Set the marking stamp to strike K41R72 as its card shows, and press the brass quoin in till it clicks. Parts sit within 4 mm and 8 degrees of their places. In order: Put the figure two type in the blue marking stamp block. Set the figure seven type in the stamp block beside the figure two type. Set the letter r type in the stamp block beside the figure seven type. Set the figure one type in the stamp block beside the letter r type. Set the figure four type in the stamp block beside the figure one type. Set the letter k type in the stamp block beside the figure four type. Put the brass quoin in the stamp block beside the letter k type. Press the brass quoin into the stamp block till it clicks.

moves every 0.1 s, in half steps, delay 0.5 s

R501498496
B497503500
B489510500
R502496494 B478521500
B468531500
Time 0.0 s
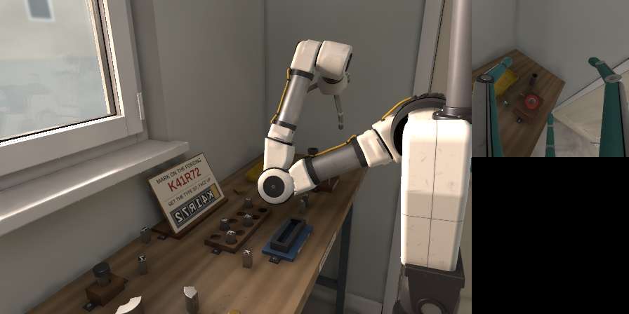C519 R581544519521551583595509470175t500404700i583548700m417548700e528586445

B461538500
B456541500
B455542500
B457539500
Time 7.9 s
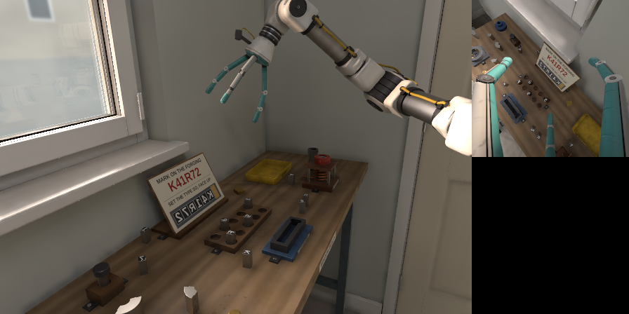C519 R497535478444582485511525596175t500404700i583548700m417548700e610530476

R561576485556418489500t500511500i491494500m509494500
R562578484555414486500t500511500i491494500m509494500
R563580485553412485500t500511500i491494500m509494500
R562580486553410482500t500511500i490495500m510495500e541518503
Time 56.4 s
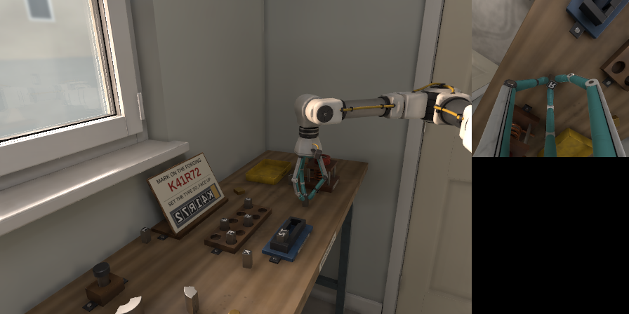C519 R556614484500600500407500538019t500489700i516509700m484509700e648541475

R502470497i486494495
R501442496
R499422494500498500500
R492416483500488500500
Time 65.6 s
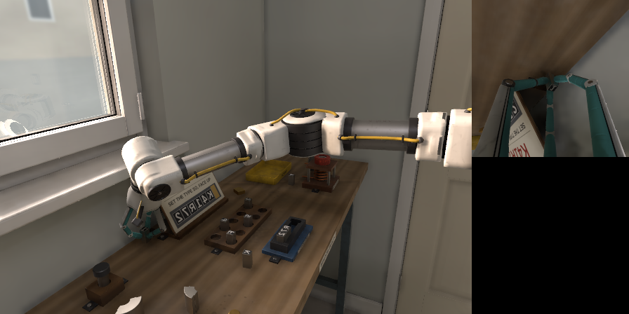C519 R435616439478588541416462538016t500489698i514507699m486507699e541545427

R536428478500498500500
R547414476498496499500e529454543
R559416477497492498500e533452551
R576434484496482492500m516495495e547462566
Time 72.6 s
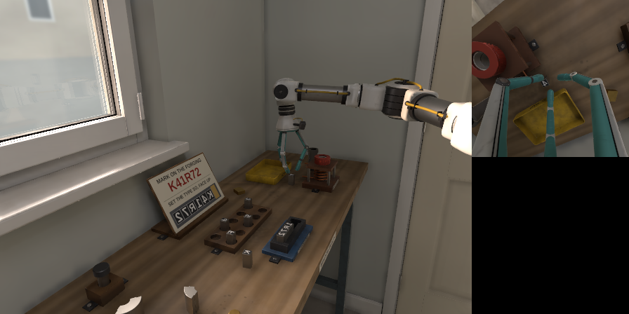C519 R549605525507600493400507502034t500477700i521512699m480512699e621537478

R501504496
R502510497
R503522495498498499500
R503530495t500503500i498499500m502499500
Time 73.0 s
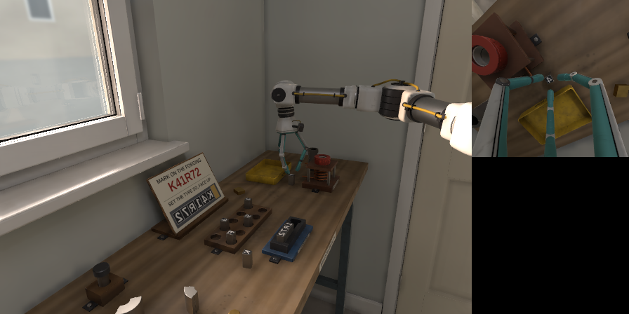C519 R550607528508600495401509505034t500477700i521512699m480512699e620538478

R503532495t500506500i496498500m504497500
R503524495i496498500
R503514495t500506500i496498500m504498500
Rt500499500i496498500m504498500
Ri496498500m500500501
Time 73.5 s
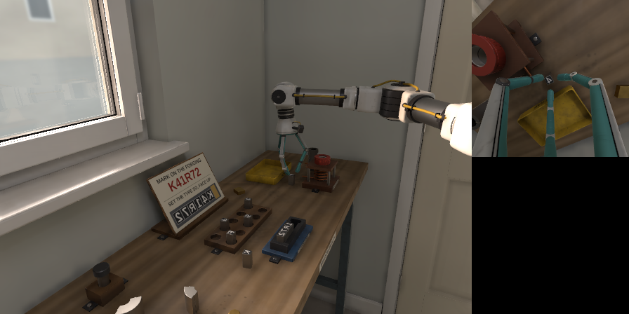C519 R550609528509600495401509505034t500477700i521512699m480512699e620538478

Ri496498500m499500500
Ri496498500
Ri496498500
Rt500501500i496498500
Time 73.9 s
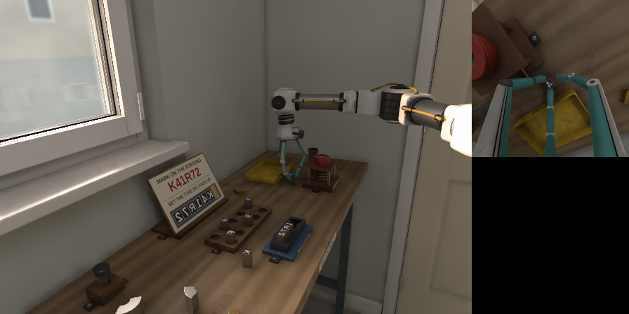C519 R551614528509599494401509504024t500483700i517509699m484509699e620540478

Ri496497500
Ri499500500
Rt500505498i495497498m506497498
Rt500506498i495497497m507496498
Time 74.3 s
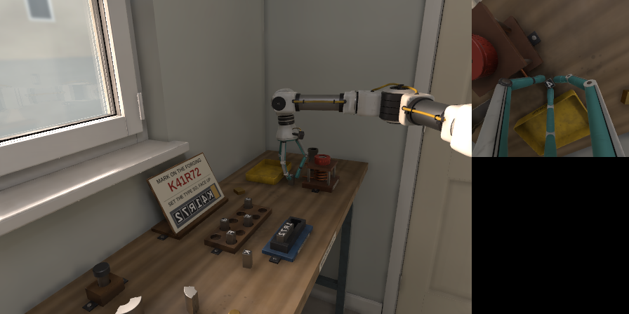C519 R551614528509599494401509504022t500481700i512507699m484510700e620540478

hold
Rt500506499i494496498m507495498
Rt500507498i493495497m508494497
Ri492495497
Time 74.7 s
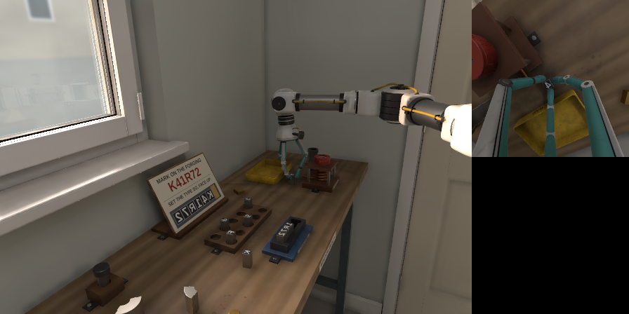C519 R551614527509599494401509504019t500481700i509505700m484510700e620540478

Rt500507498i492495497m509494497
hold
Rt500508498i492495497m509493497
Ri491495497
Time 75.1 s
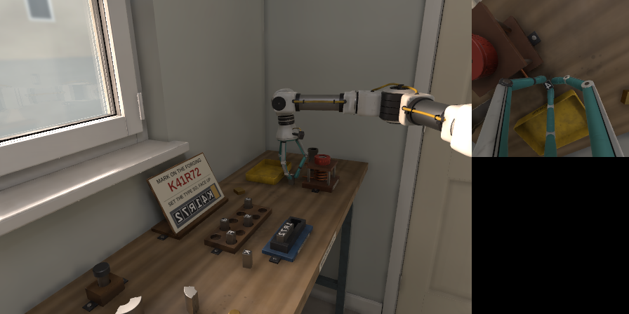C519 R551614528509599494401509504015t500483699i508505699m486509699e620540478

Ri491495496m510493496
R502496497
Rt500508497i491494496
Rt500509497
R501488496m511492496
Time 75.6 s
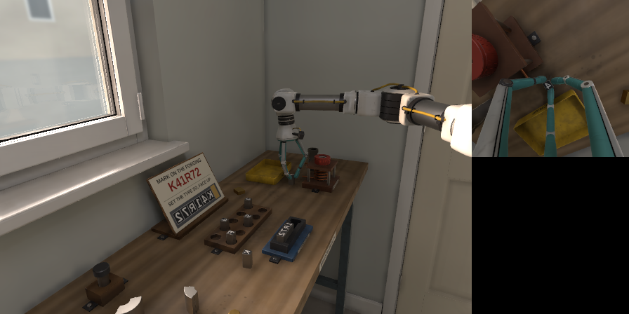C519 R551614528509599494401509504014t500484699i507504699m486509699e620540478

R501476496i490494496
R501454496m512492495
R501428496t500509497
R501414488500492500500t500510497i490493495m512491495
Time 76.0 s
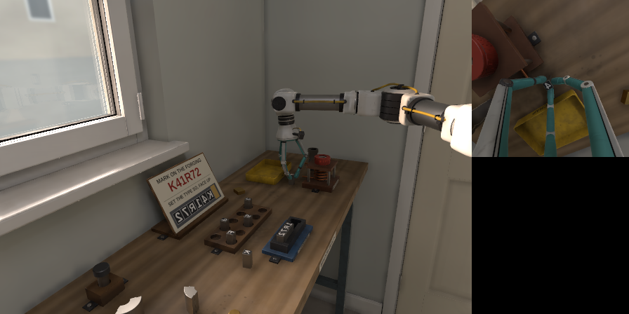C519 R551614528509599494401509504014t500484699i507504699m486509699e620540478

R498418477499478502500i489493495
R496440456497458505500e517482500
R494464433494434508500e531490501
R491482412495412511500e545500501
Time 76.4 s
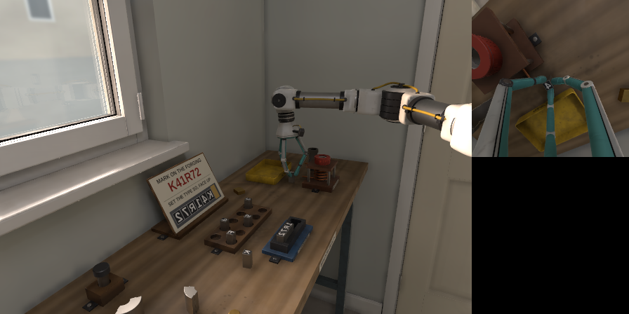C519 R551611528509599494401509504014t500484699i506504699m486509699e620539478

R488490396494396513500e552502499
R487494387496388514500
R486496385496384514500
R486496385496382514500
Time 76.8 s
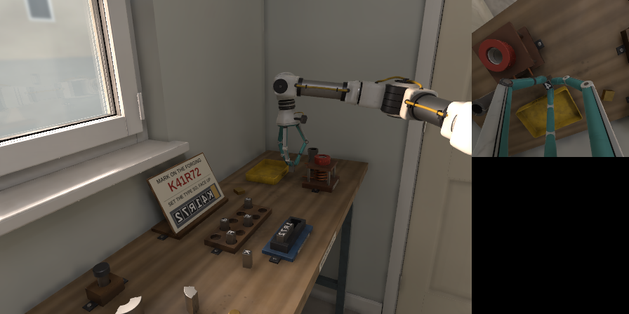C519 R550599524508600495401508491014t500484699i506504698m486508699e621536478

R488498386498382513500
R486496385498382513500
R487496383501382513500e523502498
R487496383503382514500e518498498
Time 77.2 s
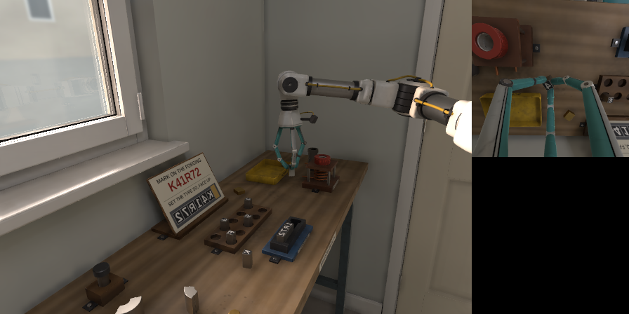C519 R548598508504600496420501439014t500484699i506504698m486508699e630535478

R487496383503382514500
R488496386506382513500
R487498383506382513500
R486498385508382513500
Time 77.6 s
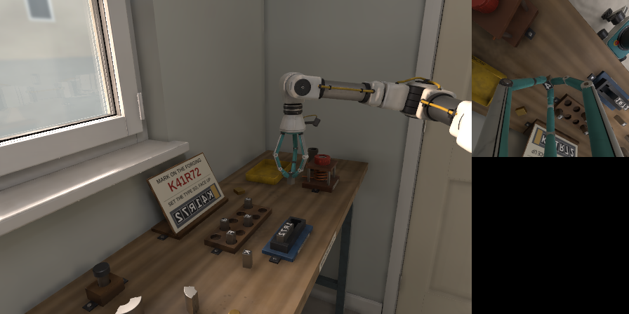C519 R545598491500600496473496404014t500484699i506504698m486508699e635537477

R484496383508382513500
R488496386509384511500i490493496m513491495e489500502
R488498388511386512500e483496500
R489504401511398509500
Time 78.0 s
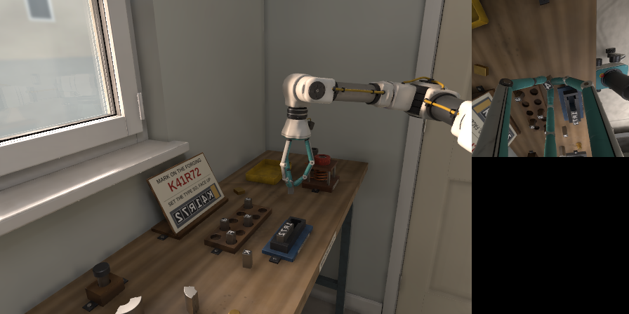C519 R543598473495600497537499407014t500484699i506504698m486508699e638537477

R491516417511416509500
R494528441507440507500
R497532464504464505500
R499526480
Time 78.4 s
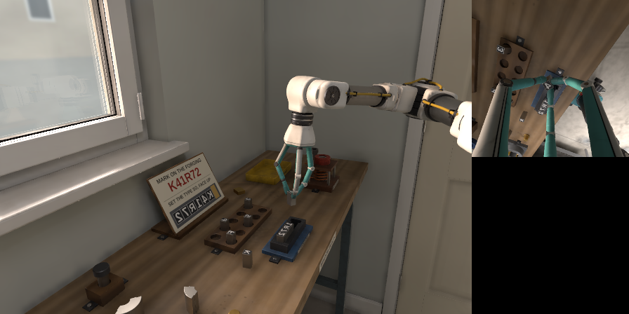C519 R540598455490599497585507448014t500484699i506504699m486508699e636537477

hold
hold
hold
hold
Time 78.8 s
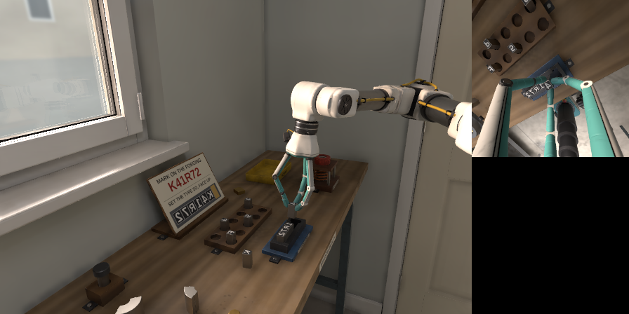C519 R538601443487599497599513491014t500484699i507504699m486509699e633538478

hold
hold
R498500496499498497500m512490495
R496504495500498493500
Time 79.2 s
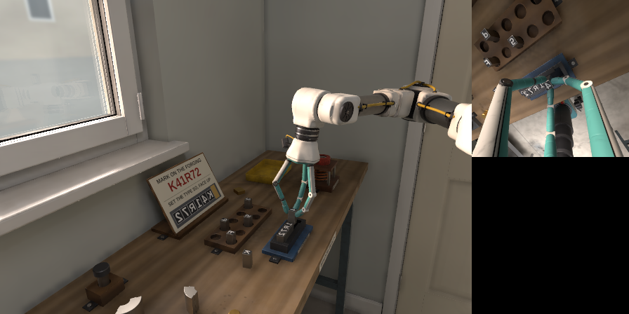C519 R538604441486599497599514496014t500484699i507504699m486509699e633539478

R494508494498498492500
R494512494500498493500
R496518495
R501524496
R499526494501500498500
R498524492t500507498i493495497m510492496
R497518491t500502499i498498499m503497499
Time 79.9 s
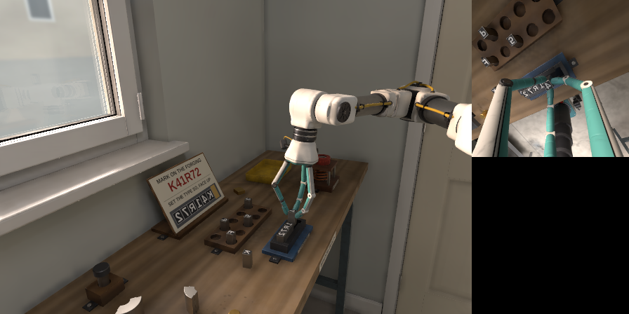C519 R538605441489599496599511497014t500484699i506504699m486508699e630539478

R497510491500500500500t500499500i501500500m499500500
Rt500499500i501501500m499501500
Rt500499500i502501500m498501500
Rt500498500i502501500m498501500
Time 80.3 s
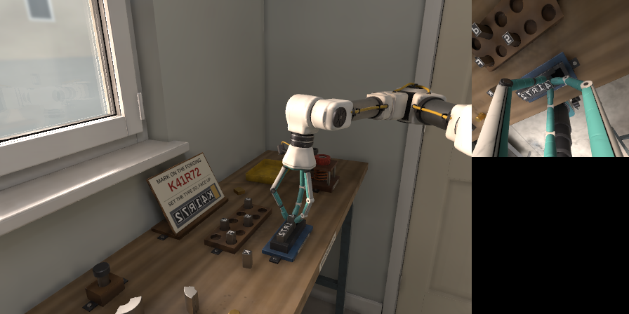C519 R538609441491600496600509497014t500484699i506504699m486508699e629540478

Rt500495500i505503500m496502500
Ri509505500
Rt500498500i509505500m499501500
hold
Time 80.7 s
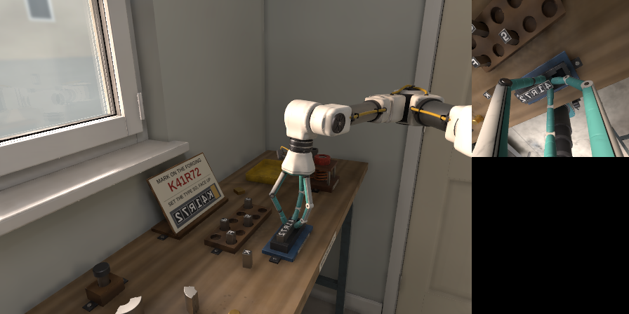C519 R537611440491600496600509497017t500482699i508505699m485509699e627541478

hold
R499486497t500499500i502501500m498500500
R499476494
R491460489500498500500
R481452478501496498500
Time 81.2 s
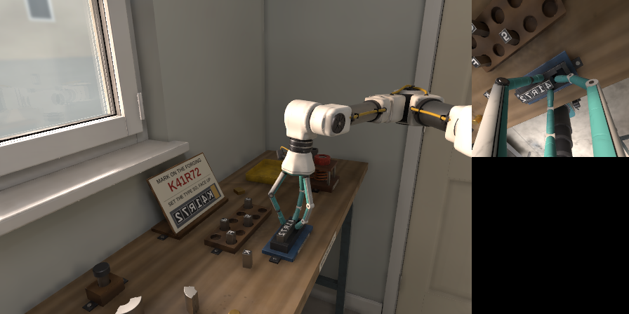C519 R537611439491600496600509497030t500477699i517510699m481512699e627541478

R459458460502492497500e439476498
R439470440503490495500
R415484419504486493500
R400492404504484491500
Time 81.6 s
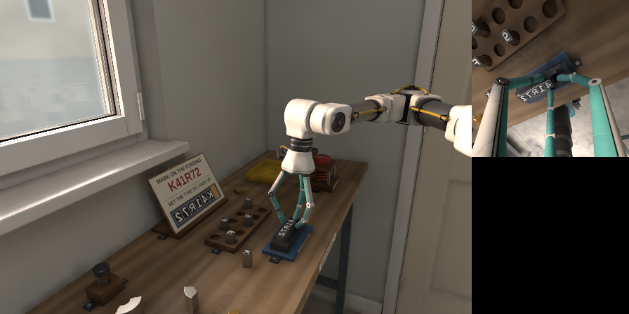C519 R537610439491600496600509497033t500477699i520512699m480511699e627541478

R393496397504482491500
R393500397504482493500e346488450
R407508409504484493500
R425516425503486495500
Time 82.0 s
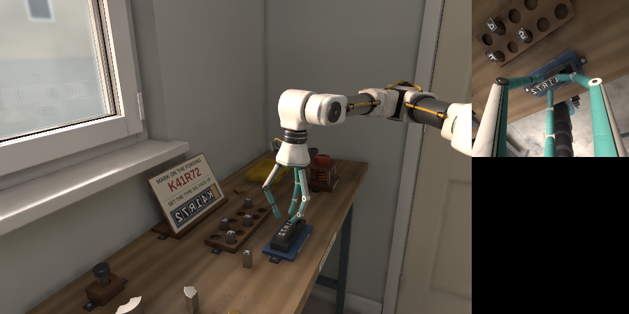C519 R532604435492600497600508501034t500476699i520512699m479512699e619538477

R450522449
R471524468500494500500
R487516484
R496508492
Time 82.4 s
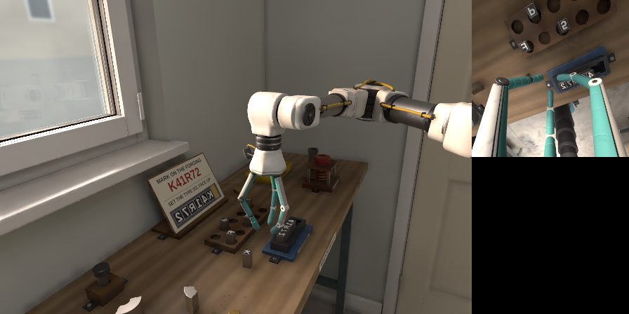C519 R516603420498600499599502510034t500476699i520512699m479512699e593536472

hold
hold
hold
hold
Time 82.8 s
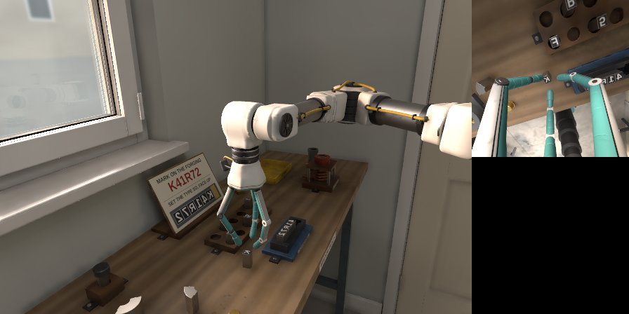C519 R506607411501600500599499516034t500476699i520512699m479512699e579536465

hold
hold
R501498498
hold
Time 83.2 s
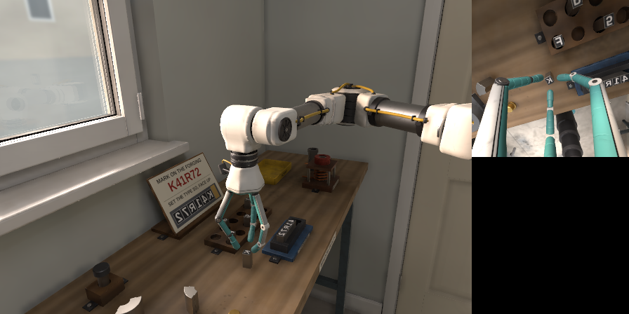C519 R505608410500600500599500517034t500476699i520512699m479512699e578537465

hold
R499504497
R499510497
R501522496
R501530496t500502500i499499500m502499500
R502530497t500504500i497498500m504498500
R502522497m504498500
R501512498t500504500i497498500m504498500
Rt500504500i497498500m504498500
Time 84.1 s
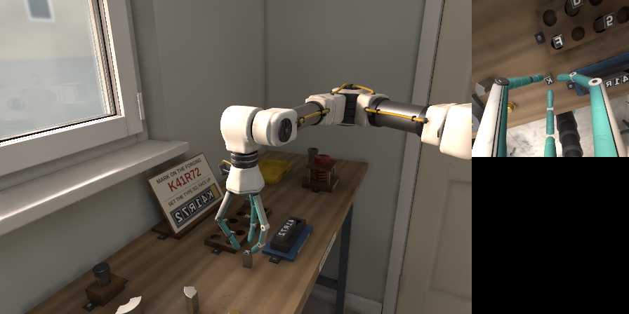C519 R505609410500600500599500517034t500476699i520512699m479512699e579538465

Rt500504500i497498500m504498500
Rt500499500i497498500m499500500
R502500497501500498500i497498501m499500500
Ri497498501
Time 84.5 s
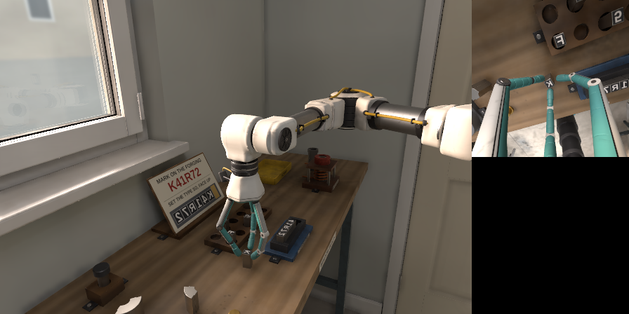C519 R505613410500600500599500517028t500480699i518510699m483510699e578540465

Ri496498500
R499498497i495497500
Ri495497500
Ri495497500
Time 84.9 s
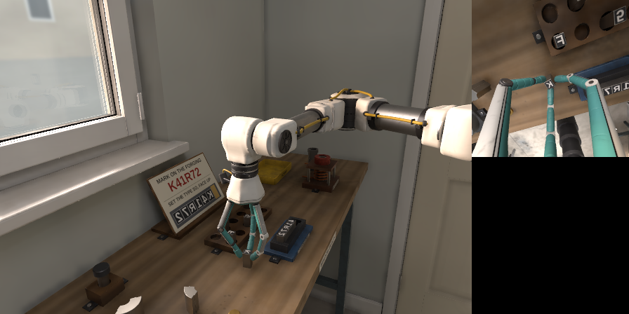C519 R505614410500600500599500517021t500483699i514508699m485509700e579541465

Rt500503499i496498498m505497498
Rt500506498i494497496m508495497
Rt500504499i496498497m506496498
Rt500505499i495498498m506496498
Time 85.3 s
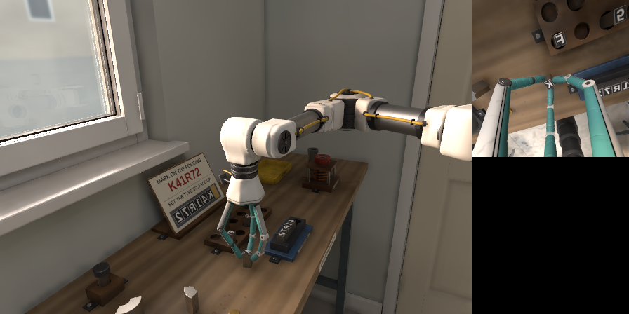C519 R505614410501600500599499517020t500481699i511506700m484509700e578541465

R502490497t500506499i494497498m508495498
R501478498t500506498m509495497
R501454498i494496497m509494497
R499426497t500506498i493496497
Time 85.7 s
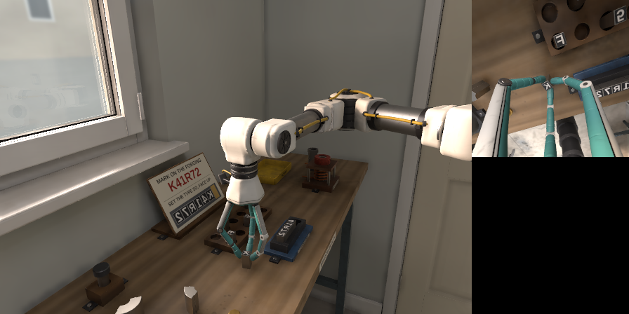C519 R505614410501600500599499517015t500482699i506503699m486508699e578541465

R504406501e508454503
R512402508500502500500t500507498i492495497m510492496e517450507
R529420525499506502500t500508497i491494496m511492495e541458518
R551446549496510502500t500509497m512491495
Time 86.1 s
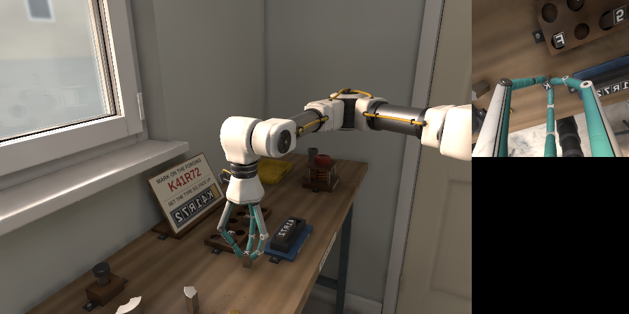C519 R505614410501600500599499517013t500483699i506503698m487509699e578540465

R576470573495514504500i491495496
R600486596493516503500
R613492612493518503500
R623496619492520502500
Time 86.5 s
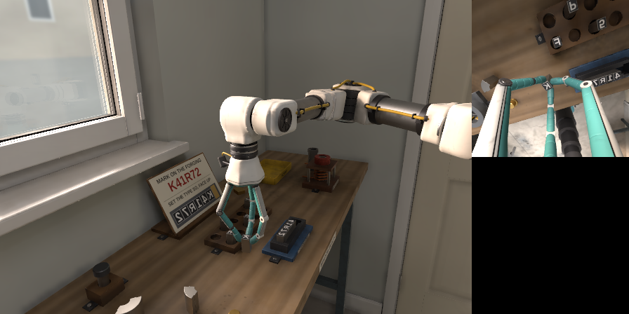C519 R506601411500600500599500516013t500483698i505503698m487509699e579534465

R617500612492520502500e673518529
R605508599493518503500e657518517
R580522575494514501500e621518507
R553540550e585520502
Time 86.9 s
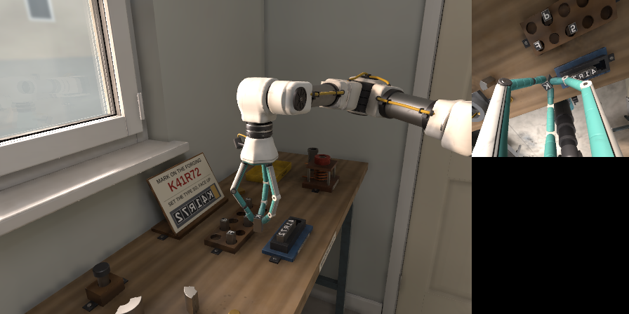C519 R515595421498600498599502510012t500483698i505503698m487508699e593532471

R532550528498504499500
R514546512500502500500
R506532502
hold
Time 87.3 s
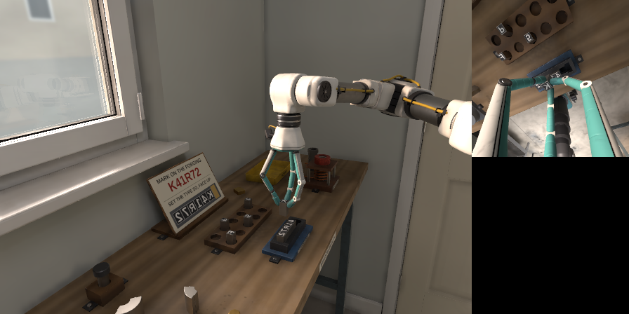C519 R534595439496600493600504499012t500483698i505503698m487508699e621535477

hold
hold
hold
R499502494497500501500
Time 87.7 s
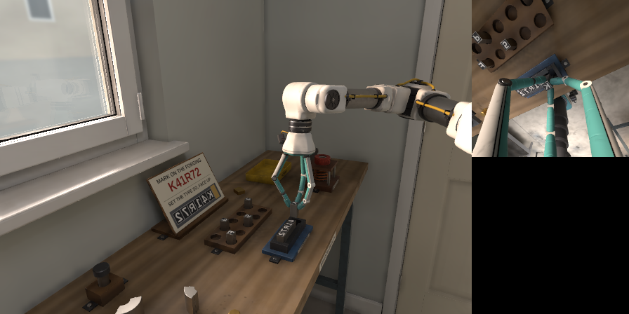C519 R540602446496600491600504495012t500483698i505503698m487508699e631538478

R497504493496500499500
R497508493494502498500
R497512493496502499500i492496497m511490495
R499518494
R499522494
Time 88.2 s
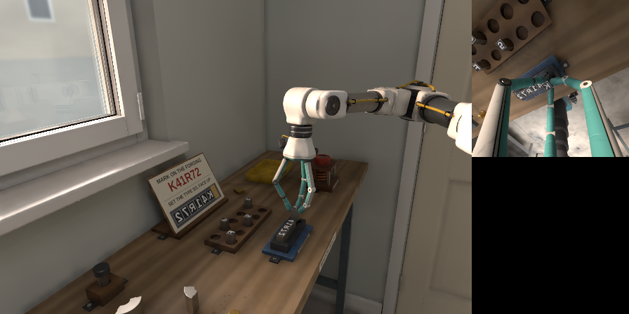C519 R541605446495600492600504495012t500483698i505503698m487508699e632539478

R499524494
R497524493t500507498i494497497m508493496
R498520492t500502499i498499499m503497499
R497512491t500499500i501500500m499500500
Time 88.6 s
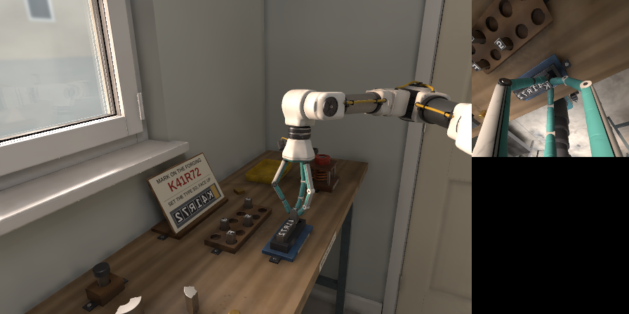C519 R540606445496599489600503494012t500483698i505503698m487508699e631539478

Rt500499500i501501500m499500500
Rt500498500i502501500m499501500
Rt500498500i502501500m498501500
Rt500496500i503502500m497501500
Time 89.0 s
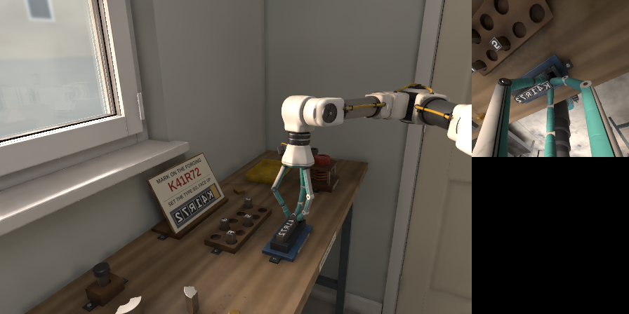C519 R540610444496599488600504494012t500483698i505503698m487508699e631541478

Rt500498500i502501500
Ri508504501m498501500
Rt500501501i509505501
Rt500500501i508505501m499500500
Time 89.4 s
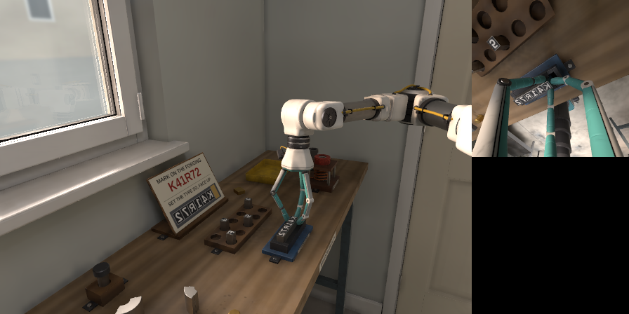C519 R539612444496599489600504494017t500481698i507504698m485510699e630541478

R501490498t500495501i508505501m494503501
R501478498t500492500i511507500m493504500
R498464503502502501500t500493500i511507500
R491448513504508501500i506504500
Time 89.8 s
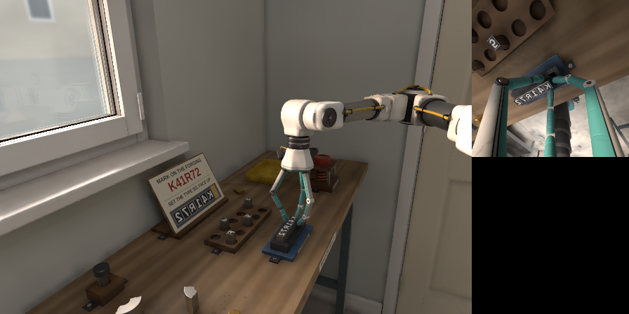C519 R539612444496599489600504494025t500478698i513507699m482511699e630541478

R479448534512518503500i500500501
R465460559520532506500
R452478586528546512500i498499500e490494501
R438490610535558519500e487502501
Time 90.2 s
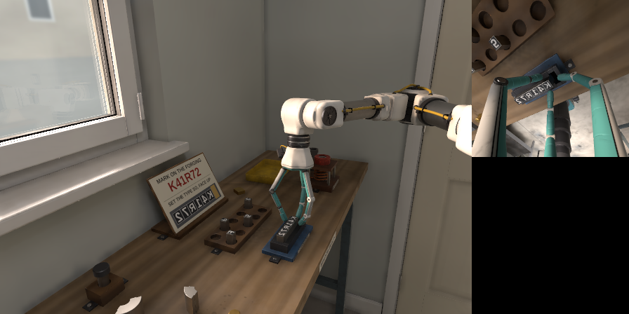C519 R539611444496599488600504494042t500472699i524514699m476514699e630541478

R429496623538566526500e487506501
R424498632539570531500e478512500
R423500636539570536500
R423502636538568540500
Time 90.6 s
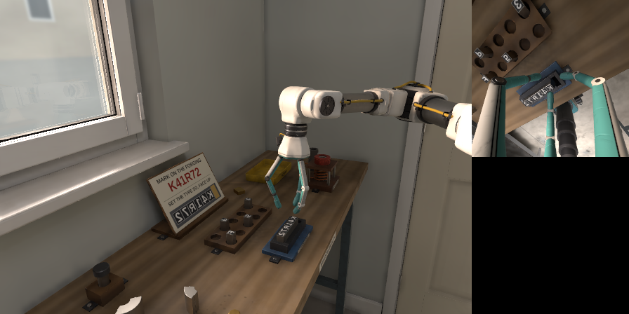C519 R536604451493600496598507483046t500471699i526515700m475515699e629539478

R425504633536564546500
R430506626534560547500
R439514609529550543500
R450526585522538536500
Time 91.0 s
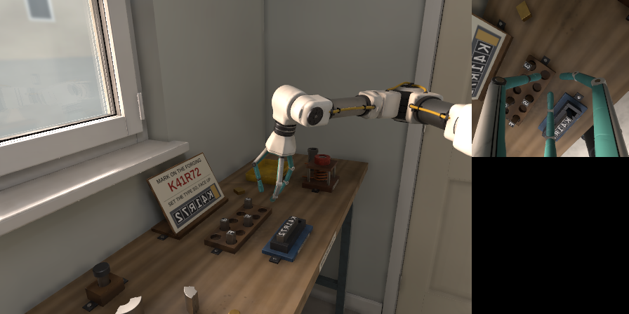C519 R524603472483596520585525453046t500471699i525515699m475515699e626539478

R467536557515526527500
R482536531
R494528513
hold
